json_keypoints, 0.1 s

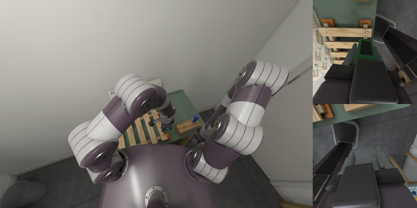R 211 -273 194, 1 -1 -100, 34 -94 1, 62. L 286 -56 227, 1 0 -100, -98 -17 -1, 46. Base. Camera 13 -2 902, 56 0 -83, 0 -100 0
{"right": {"points": [209.8, -272.1, 314.4, 196.8, -234.5, 194.0, 224.7, -311.8, 194.9]}, "left": {"points": [284.8, -56.1, 346.9, 253.0, -61.8, 226.7, 318.1, -50.3, 227.1]}, "base": [0.0, 0.0, 0.000]}

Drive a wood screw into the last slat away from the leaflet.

{"right": {"points": [209.7, -271.8, 314.5, 196.8, -234.4, 194.0, 224.6, -311.7, 195.0]}, "left": {"points": [284.6, -55.9, 347.6, 257.7, -60.9, 227.5, 313.2, -51.0, 227.8]}}
